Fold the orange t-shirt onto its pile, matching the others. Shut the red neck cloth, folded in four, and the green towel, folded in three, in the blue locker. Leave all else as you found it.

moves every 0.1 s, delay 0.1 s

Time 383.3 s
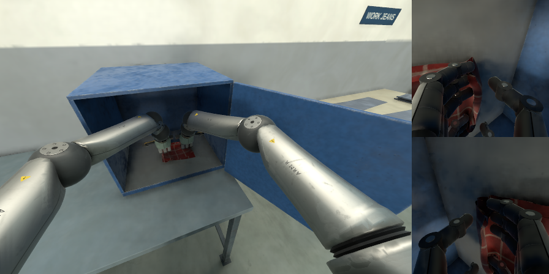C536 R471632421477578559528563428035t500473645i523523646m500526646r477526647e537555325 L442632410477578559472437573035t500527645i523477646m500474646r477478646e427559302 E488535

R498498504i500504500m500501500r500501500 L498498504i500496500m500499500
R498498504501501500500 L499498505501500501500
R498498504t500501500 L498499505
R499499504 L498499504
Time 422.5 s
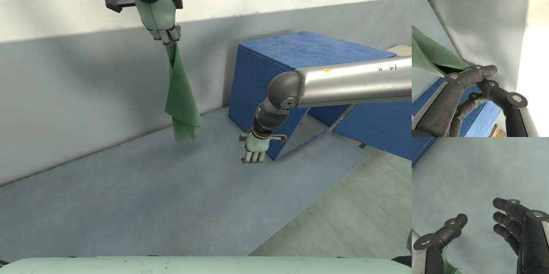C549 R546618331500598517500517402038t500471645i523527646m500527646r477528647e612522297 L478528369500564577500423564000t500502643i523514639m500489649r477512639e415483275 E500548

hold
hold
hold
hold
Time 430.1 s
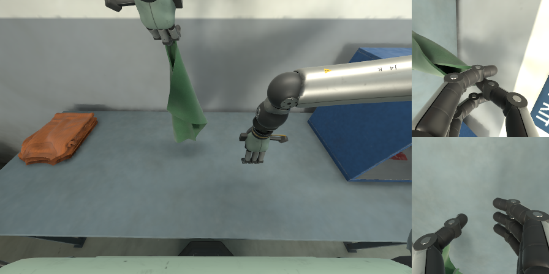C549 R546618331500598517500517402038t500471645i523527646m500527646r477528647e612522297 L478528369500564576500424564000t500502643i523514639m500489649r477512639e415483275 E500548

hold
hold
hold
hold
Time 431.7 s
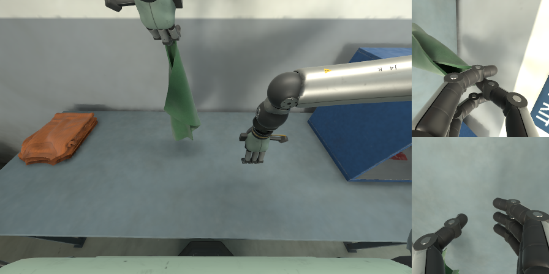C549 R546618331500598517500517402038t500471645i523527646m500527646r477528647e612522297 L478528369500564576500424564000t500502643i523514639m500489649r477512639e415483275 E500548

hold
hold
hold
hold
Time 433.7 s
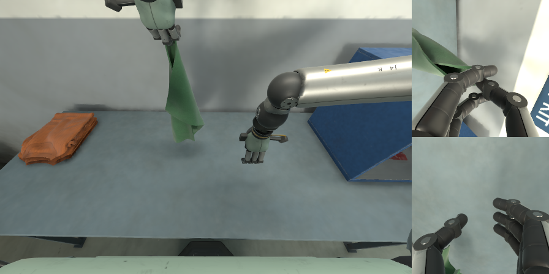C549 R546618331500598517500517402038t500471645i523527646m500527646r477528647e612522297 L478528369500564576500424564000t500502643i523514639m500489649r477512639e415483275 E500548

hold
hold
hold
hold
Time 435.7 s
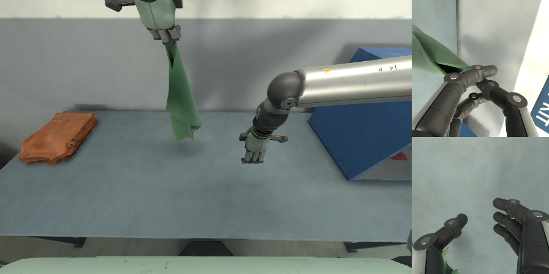C549 R546618331500598517500517402038t500471645i523527646m500527646r477528647e612522297 L478528369500564576500424564000t500502643i523514639m500489649r477512639e415483275 E500548

hold
hold
hold
hold
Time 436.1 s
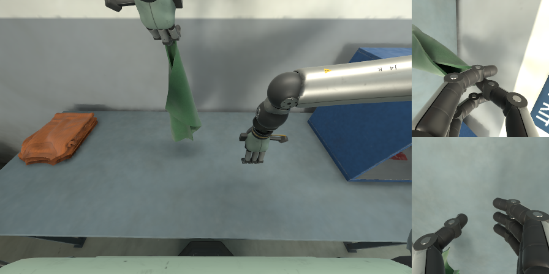C549 R546618331500598517500517402038t500471645i523527646m500527646r477528647e612522297 L478528369500564576500424564000t500502643i523514639m500489649r477512639e415483275 E500548

hold
hold
hold
hold
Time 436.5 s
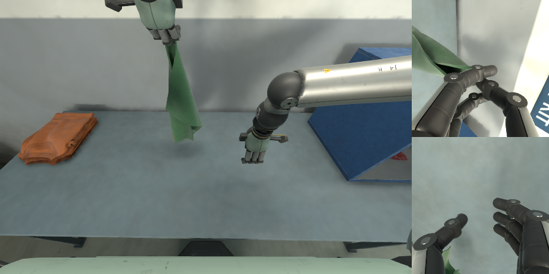C549 R546618331500598517500517402038t500471645i523527646m500527646r477528647e612522297 L478528369500564576500424564000t500502643i523514639m500489649r477512639e415483275 E500548

hold
hold
hold
hold
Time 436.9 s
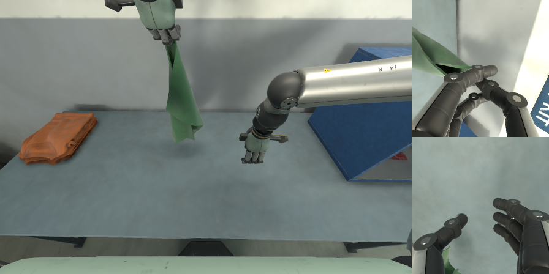C549 R546618331500598517500517402038t500471645i523527646m500527646r477528647e612522297 L478528369500564576500424564000t500502643i523514639m500489649r477512639e415483275 E500548

hold
hold
hold
hold
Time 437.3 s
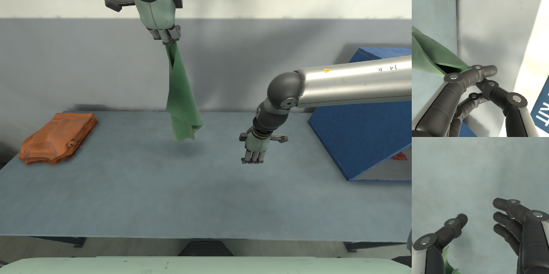C549 R546618331500598517500517402038t500471645i523527646m500527646r477528647e612522297 L478528369500564576500424564000t500502643i523514639m500489649r477512639e415483275 E500548

hold
hold
hold
hold
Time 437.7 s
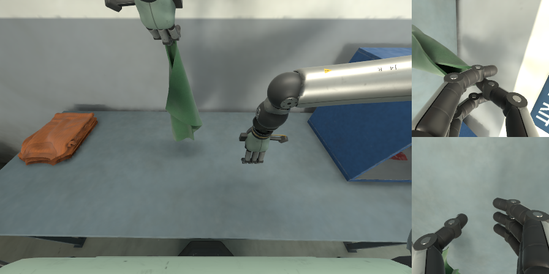C549 R546618331500598517500517402038t500471645i523527646m500527646r477528647e612522297 L478528369500564576500424564000t500502643i523514639m500489649r477512639e415483275 E500548

hold
hold
hold
hold
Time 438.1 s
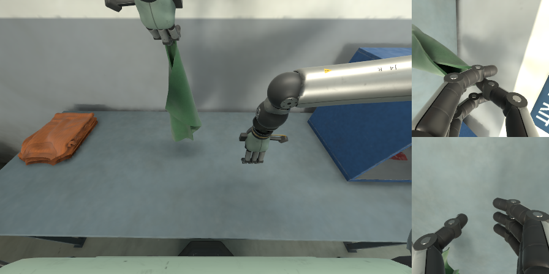C549 R546618331500598517500517402038t500471645i523527646m500527646r477528647e612522297 L478528369500564576500424564000t500502643i523514639m500489649r477512639e415483275 E500548

hold
hold
hold
hold
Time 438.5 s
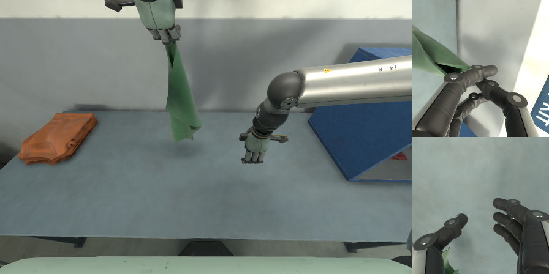C549 R546618331500598517500517402038t500471645i523527646m500527646r477528647e612522297 L478528369500564576500424564000t500502643i523514639m500489649r477512639e415483275 E500548

hold
hold
hold
hold
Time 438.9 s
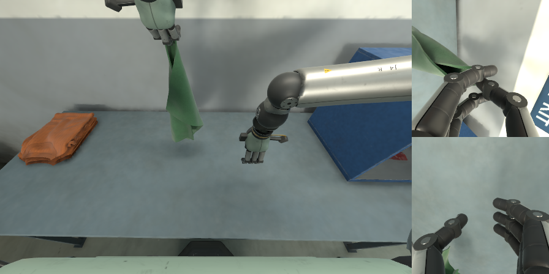C549 R546618331500598517500517402038t500471645i523527646m500527646r477528647e612522297 L478528369500564576500424564000t500502643i523514639m500489649r477512639e415483275 E500548

hold
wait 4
R499499499501501501500t500496500i500504500m500504500r500503500 L500499498500498499500
R499499499501502502500t500494500i500506500m500506500r500505500 L500499498500496497500
R499498498501503503500r500505500 L501499499499495496500
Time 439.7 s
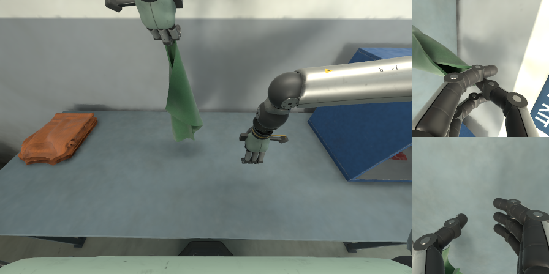C549 R546618331498598518498518402046t500468645i523531646m500531646r477531647e612522296 L478528368499565576496424565000t500502643i523514639m500488649r477512639e416483275 E500548

R498498499501503503500m500503500 L501499499498493495500
R498498499502504504500 L501499499498490494500e512495500
R498499499502505505500 L501500499498489493500e515492496
R497498499502505505500 L501499499498489492500
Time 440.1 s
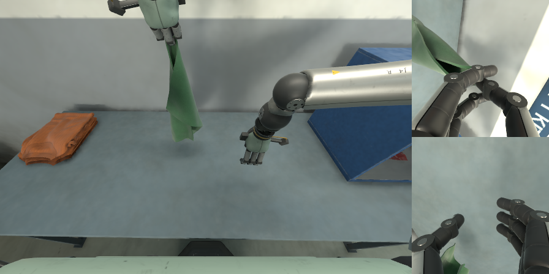C549 R545618331494598520491520402049t500466645i523533646m500533646r477533647e616523294 L479528369495567574481427565000t500502643i523514639m500488649r477512639e421481274 E500548

R496498498502505505500 L501498499498489492500
R496498499502505505500 L500500499498489492500
R496499499502505505500 L500500499498489492500e513496500
R496499499502505506500 L500499499498489493500e515493495
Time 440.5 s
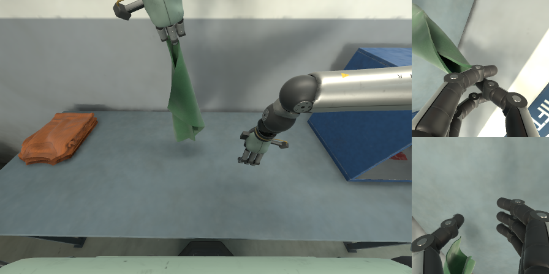C549 R543617331487596524481522404049t500466645i523533646m500533646r477533647e619525292 L479528369490570570460433562000t500501643i523514639m500488649r477512639e425480275 E500548

R496498498502505506500 L501498498498489493500
R496498498502505505500 L502499498498490492500
R495498499502505505500 L501500500498490492500e512498501
R495498499502505505500 L499500500498489493500e515496497
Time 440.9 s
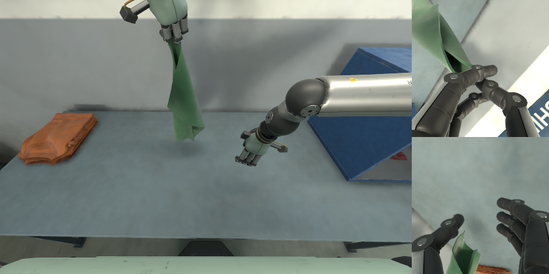C549 R542617331482594528473522406049t500466645i523533646m500533646r477533647e622527291 L480528369488573567445439557000t500501643i523514639m500488649r477512639e430478274 E500548

R495498499502505505500 L500499499498489493500
R495498499502505505500 L500499499498489492500
R494498499502505505500 L500500499498489492500e509501505
R494498499502505505500 L500500499498489492500e511499500
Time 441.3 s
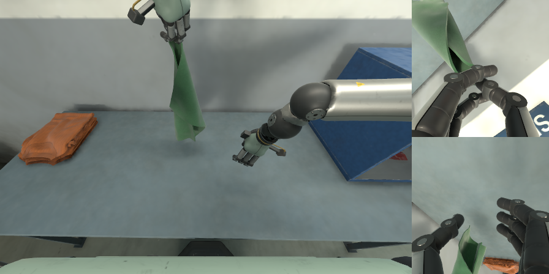C549 R539616331477592533463523410049t500466645i523533646m500533646r477533647e624529289 L480528369485577562428449547000t500501643i523514639m500488649r477512639e435478275 E500548

R494498499502505505500 L500500499498490492500e512498498
R495498499502505506500 L500500499498489492500
R495498499502505506500 L500499499498489492500
R494498499502505505500 L500500499498489493500
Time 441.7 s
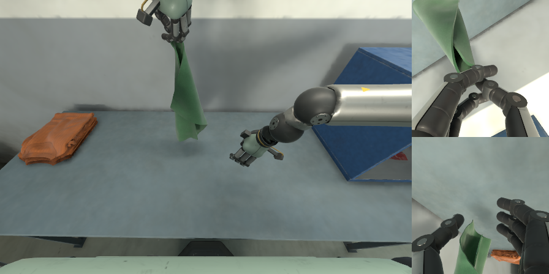C549 R537615332472589537454522414049t500466645i523533646m500533646r477533647e626531288 L480528369485581557416460535000t500501643i523514639m500488649r477512639e438478275 E500548

R493498499502505505500 L500501499497489493500e510500503
R493498499502505505500 L499500499498489492500e511499500
R493497499502505505500 L500499498498489492500
R493497499502505505500 L500500498498490492500
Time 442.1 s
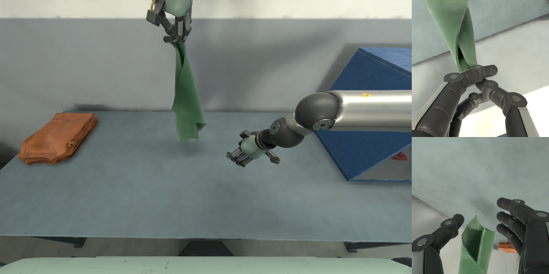C549 R534615332469585542446520418049t500466645i523533646m500533646r477533647e627533287 L481529369486584552407471521000t500501643i523514639m500488649r477512639e442478275 E500548

R493497499502505505500 L500501499498490492500
R493498499502505505500 L499501500498489492500e508501503
R493498499502505505500 L499501500498489493500
R493498499502505505500 L500500498498489493500e508501502
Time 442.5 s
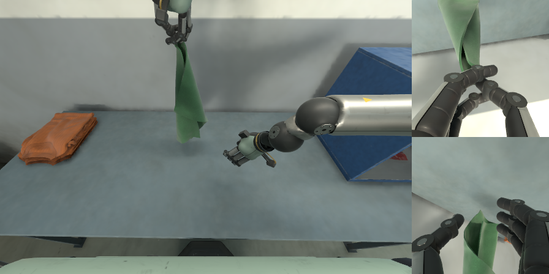C549 R532614332466581547438518423049t500466645i523533646m500533646r477533647e627534287 L482530369487587547402482506000t500501642i523514639m500488649r477512639e444478276 E500548

R493498499502505506500 L500500498498489492500
R493498499502505506500 L500500499498489492500e505502504
R493498499502506505500 L499501499498489492500e505501502
R492498499502505505500 L499501499498489492500
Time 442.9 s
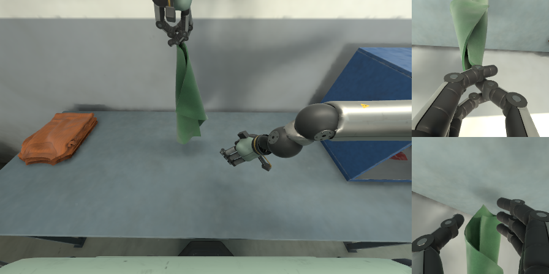C549 R529614332463577552431514429049t500466645i523533646m500533646r477533647e627536288 L482530369490590542401494490000t500501642i523514639m500487649r477512639e446479277 E500548

R492498499502505505500 L499501499498490492500
R492498500502505505500 L499501499498490492500
R492498499502505505500 L500501499498489492500e503502504
R492498499502505505500 L500502499498489493500
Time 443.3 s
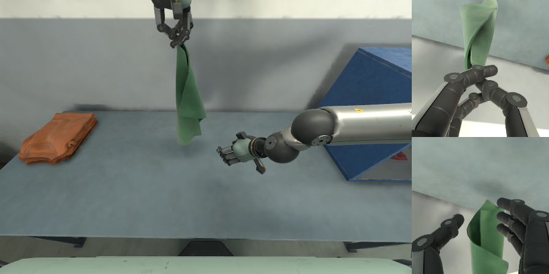C549 R526613333461573557425511435049t500466645i523533646m500533646r477533647e626538289 L483531370494592538404505474000t500501642i523514639m500487649r477512639e446480279 E500548

R492497499502505505500 L500501498498489493500e502502503
R493497499502505505500 L499501498498489492500
R492498499502505505500 L499501498498490492500
R490498500502505505500e492500508 L499504499498492494500
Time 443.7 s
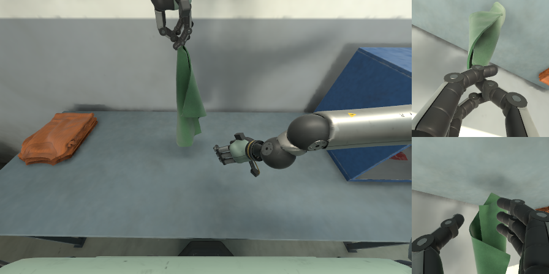C549 R523612333461569561420507441049t500466645i523533646m500533646r477533647e624539292 L483532369498594535409513460000t500501642i523514639m500487649r477512639e444481280 E500548

R488497500502505505500 L500507499498495496500
R489497500502504504500 L500509499
R490497500501503503500 L500511498499500499500
R490497500501502502500 L501513498499500500500
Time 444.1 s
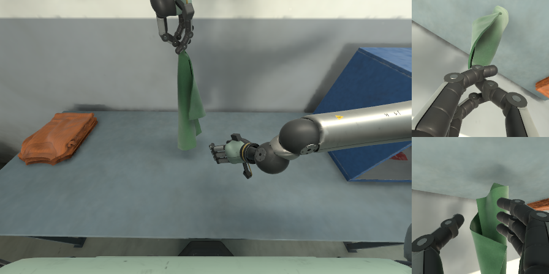C549 R519612334460565565416503446049t500466645i523533646m500533646r477533647e619538296 L484536369500594533412516456000t500501642i523514639m500487650r477512639e442482282 E500548

R491497501501502502500 L501512498
R492497501501502502500 L500512498499500500500
R492497500501502502500 L500512499
R492498500 L500511499
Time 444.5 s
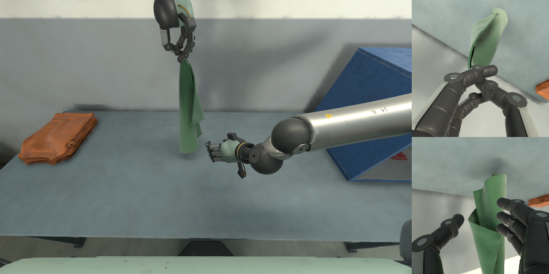C549 R516611334460563567414501448049t500466645i523533646m500533646r477533647e615537300 L484542369500595532412515455000t500501642i523514639m500487650r477512639e441484285 E500548

R493498500501502501500 L500508498499500500500
L499505498
R497499498 L499503498
R498499498500500501500 L500501498
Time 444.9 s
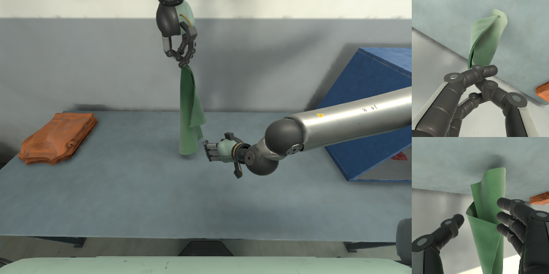C549 R514610335461562568413500450049t500466645i523533646m500533646r477533647e611537302 L484545369500595531412514455000t500501642i523514639m500487650r477512639e440485286 E500548

hold
R500499499
L499499499
hold
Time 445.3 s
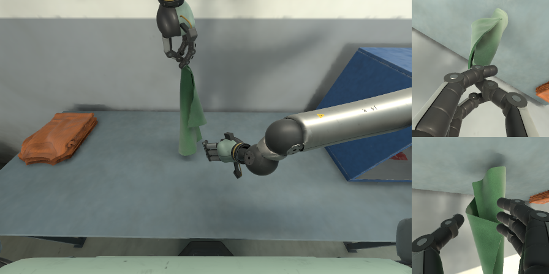C549 R514610335460561568413500450049t500466645i523533646m500533646r477533647e612537302 L484545369500595531412514455000t500501642i523514639m500487650r477512639e440485286 E500548

hold
hold
hold
hold
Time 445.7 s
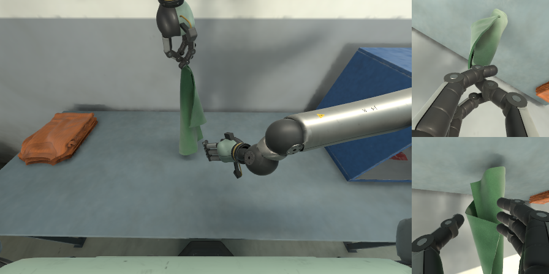C549 R514610335460561568413500450049t500466645i523533646m500533646r477533647e612537301 L484545369500595531412514455000t500501642i523514639m500487650r477512639e440485286 E500548

hold
hold
hold
hold
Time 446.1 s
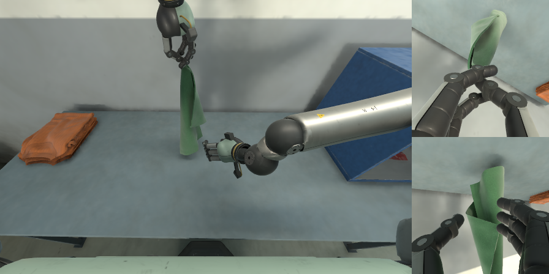C549 R514610335460561568413500450049t500466645i523533646m500533646r477533647e612537301 L484545369500595531412514455000t500501642i523514639m500487650r477512639e440485286 E500548

hold
hold
hold
hold
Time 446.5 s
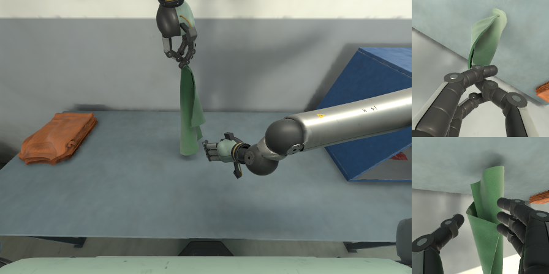C549 R514610335460561568413500450049t500466645i523533646m500533646r477533647e612537301 L484545369500595531412514455000t500501642i523514639m500487650r477512639e440485286 E500548

hold
hold
hold
hold
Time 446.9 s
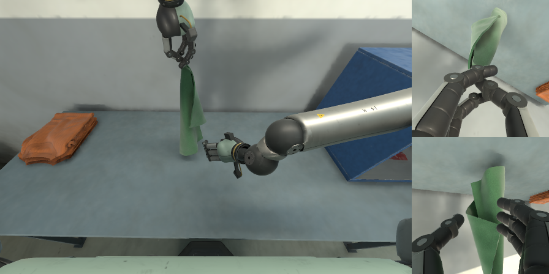C549 R514610335460561568413500450049t500466645i523533646m500533646r477533647e612537301 L484545369500595531412514455000t500501642i523514639m500487650r477512639e440485286 E500548

hold
hold
hold
hold
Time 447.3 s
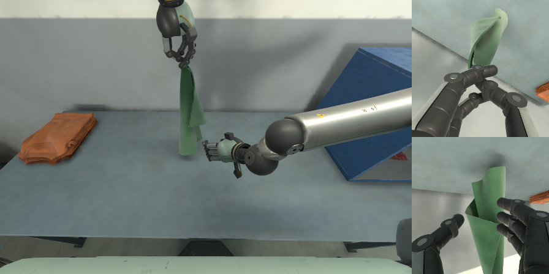C549 R514610335460561568413500450049t500466645i523533646m500533646r477533647e612537301 L484545369500595531412514455000t500501642i523514639m500487650r477512639e440485286 E500548

hold
hold
hold
hold
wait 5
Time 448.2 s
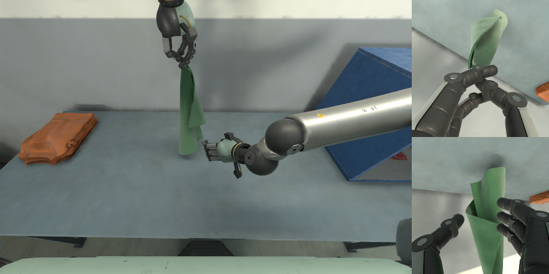C549 R514610335460561568413500450049t500466645i523533646m500533646r477533647e612537301 L484545369500595531412514455000t500501642i523514639m500487650r477512639e440485286 E500548

hold
hold
hold
hold
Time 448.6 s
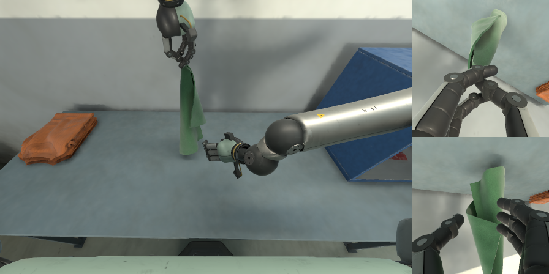C549 R514610335460561568413500450049t500466645i523533646m500533646r477533647e612537301 L484545369500595531412514455000t500501642i523514639m500487650r477512639e440485286 E500548

hold
hold
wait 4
R495498499500502500500t500502500i500498500m500498500r500498500
R490497501500504500500t500501500i500499500m500499500r500499500
